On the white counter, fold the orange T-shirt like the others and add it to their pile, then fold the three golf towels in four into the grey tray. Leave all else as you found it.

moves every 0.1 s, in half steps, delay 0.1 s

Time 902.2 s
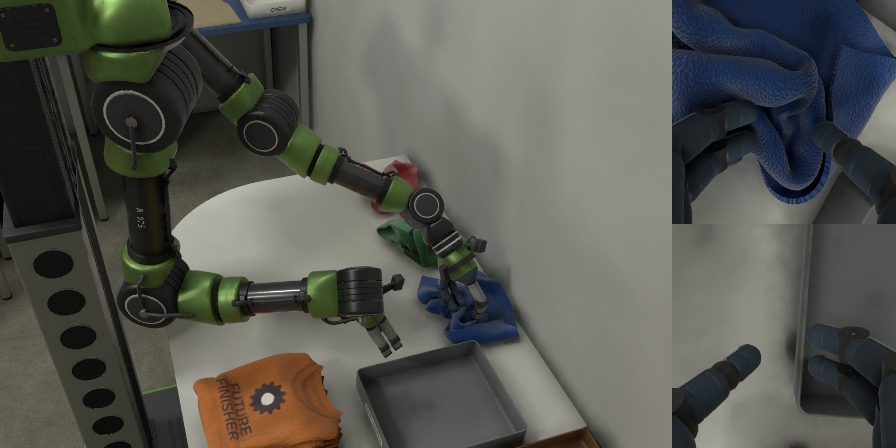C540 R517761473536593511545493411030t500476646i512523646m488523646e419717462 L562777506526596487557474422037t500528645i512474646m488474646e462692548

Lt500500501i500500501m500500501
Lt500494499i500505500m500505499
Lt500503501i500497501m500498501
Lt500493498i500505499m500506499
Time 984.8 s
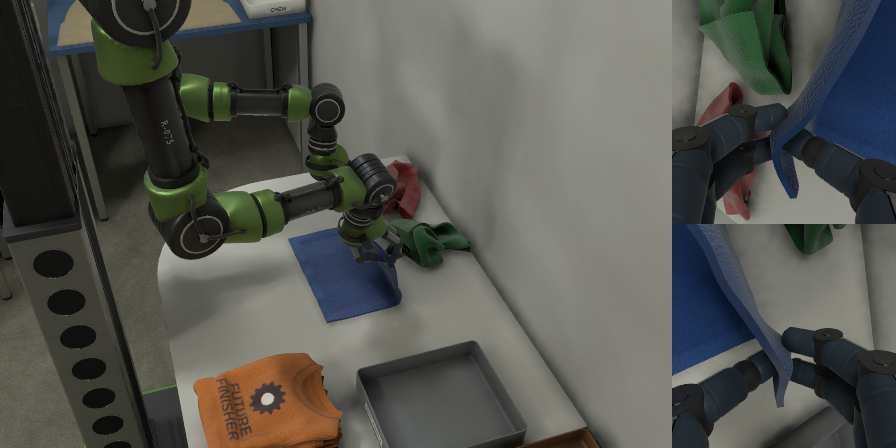C540 R521753520546586523586451510000t500492642i512507644m488507644e438681464 L506753569551586507423549458000t500504640i512494644m488494644e406681566

hold
L502502501
R500500500
hold
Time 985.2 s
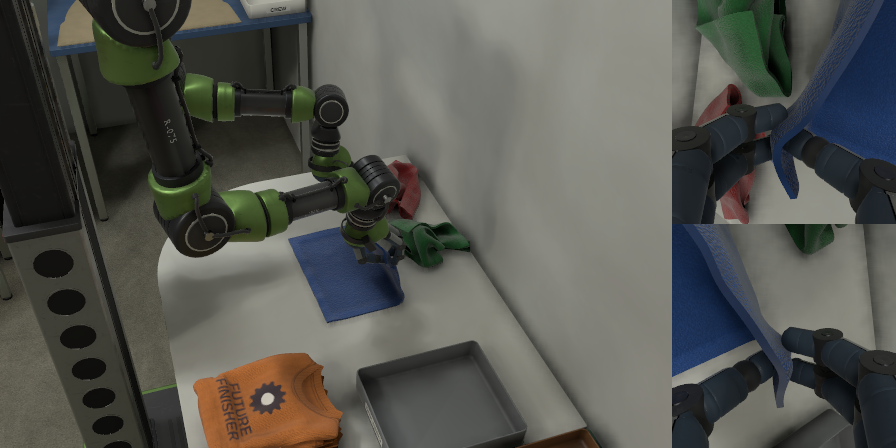C540 R522754520546586523587451510000t500492642i512507644m488507644e439680465 L507754569550586507423548458000t500504640i512494644m488494644e407680566

hold
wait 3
L496498499
R496498499
hold
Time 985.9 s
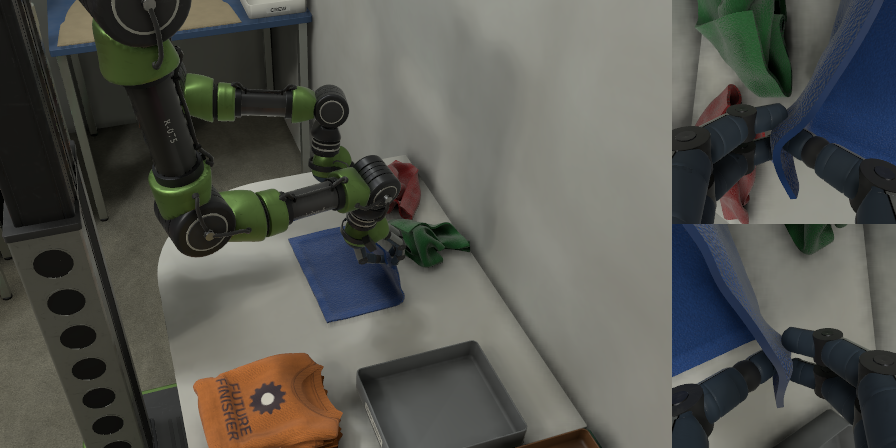C540 R522754520546586523587451510000t500492642i512507644m488507644e440680465 L507754569550586507423548458000t500504640i512494644m488494644e407680566

hold
R498498499 L498498499
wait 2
R496498499 L496498499
R492498497 L491500495
